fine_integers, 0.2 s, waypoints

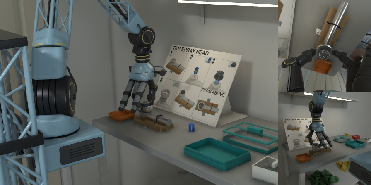R 538 220 80, 0 0 -100, -92 -40 0, 57, tips 0 -42 176, 30 124 157, 0 38 178, -30 122 160. Camera -428 -1311 628, 51 82 -27, 84 -54 -5
53824,21951,8046,-26286,17201,92,5652,0,-4229,17596,3034,12422,15721,0,3752,17836,-3034,12177,15967

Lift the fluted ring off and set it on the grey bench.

53913,21852,8030,-27820,14606,91,3908,0,-3229,17396,3034,11722,16321,0,2553,17536,-3034,11977,16167
